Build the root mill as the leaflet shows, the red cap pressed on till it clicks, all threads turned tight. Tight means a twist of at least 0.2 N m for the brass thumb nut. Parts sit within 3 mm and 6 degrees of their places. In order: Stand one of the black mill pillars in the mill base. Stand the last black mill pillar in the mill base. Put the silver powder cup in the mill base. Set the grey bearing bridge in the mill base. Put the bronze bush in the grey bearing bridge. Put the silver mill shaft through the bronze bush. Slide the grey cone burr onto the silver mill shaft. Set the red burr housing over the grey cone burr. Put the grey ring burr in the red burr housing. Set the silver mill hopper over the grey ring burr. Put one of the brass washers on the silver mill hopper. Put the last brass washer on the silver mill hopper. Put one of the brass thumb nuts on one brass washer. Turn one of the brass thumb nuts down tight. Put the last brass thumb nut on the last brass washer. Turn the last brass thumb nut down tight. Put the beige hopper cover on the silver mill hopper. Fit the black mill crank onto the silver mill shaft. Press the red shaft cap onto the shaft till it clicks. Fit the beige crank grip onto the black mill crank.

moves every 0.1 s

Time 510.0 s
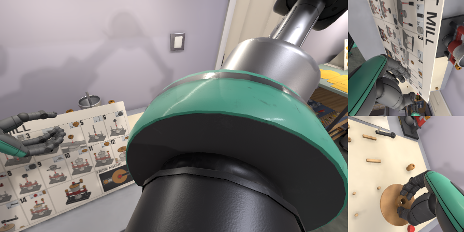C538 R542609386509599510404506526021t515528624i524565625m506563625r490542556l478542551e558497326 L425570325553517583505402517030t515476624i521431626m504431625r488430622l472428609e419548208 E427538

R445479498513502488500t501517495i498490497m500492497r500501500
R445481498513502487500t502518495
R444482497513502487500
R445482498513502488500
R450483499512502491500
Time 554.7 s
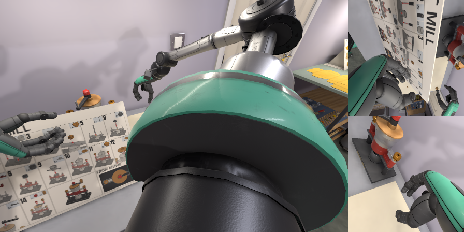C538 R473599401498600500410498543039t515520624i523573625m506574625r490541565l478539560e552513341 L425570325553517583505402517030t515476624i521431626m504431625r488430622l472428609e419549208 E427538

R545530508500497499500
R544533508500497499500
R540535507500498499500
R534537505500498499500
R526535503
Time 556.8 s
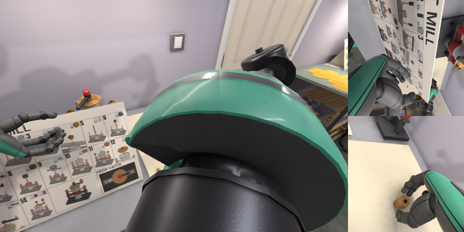C538 R498631406500600500408500539038t515520624i523573625m506574625r490541565l478539560e559535340 L425570326553517583505402517030t515476624i521431626m504431625r488430622l472428609e419548208 E427538

hold
Rt500504500i500495500m500495500
Rt500503500i500495500m500495500
Rt500503500i500495500m500495500
Rt500503500i500494500m500495500
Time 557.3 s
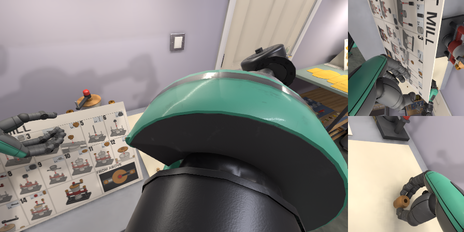C538 R498631406500600500408500539024t515525624i523565626m506565625r490541565l478539560e559536340 L425570325553517583505402517030t515476624i521431626m504431625r488430622l472428609e419548208 E427538

Rt500504500i500494500m500495500
Rt500499500i500500499m500495500
Rt500503499i500497499m500499499
Rt501509498i499495498m500498498r500500499l501501499
Rt501513497i499494499m500497498r500500497l501500497
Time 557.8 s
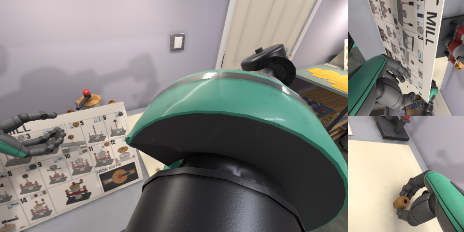C538 R498631406500600500408500539022t515526624i524562625m506562625r490541565l479539559e559536340 L425570325553517583505402517030t515476624i521431626m504431625r488430622l472428609e419548208 E427538

Rt501511498l501500497
Rm500496499r500500497
Ri499494498r500500497l501501497
hold
Rr500500497l500500498
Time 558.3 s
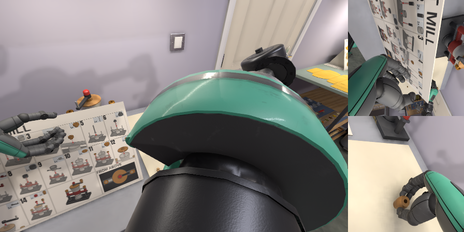C538 R498631406500600500408500539021t515526624i524562625m506562625r490541560l479540554e559536340 L425570325553517583505402517030t515476624i521431626m504431625r488430622l472428609e419548208 E427538

Rl500500498
Rr500501497l500500498
R500499500
Rr500501498l500501499
R500498500
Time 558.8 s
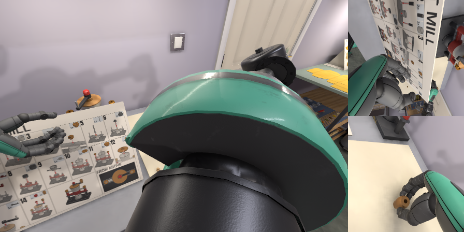C538 R498631406500600500408500539021t515526624i524562625m506562625r490542557l479540552e559536340 L425570325553517583505402517030t515476624i521431626m504431625r488430622l472428609e419548208 E427538

R500496500
R500492499r499501499l500501499
R500488499
R500488500
R500491500
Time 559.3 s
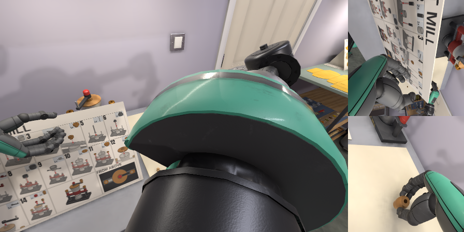C538 R498626406500600500408500539021t515526624i524562625m506562625r489542556l478542551e560533340 L425570326553517583505402517030t515476624i521431626m504431625r488430622l472428609e419548208 E427538

R500494500
hold
hold
hold
R499494499
R496486498
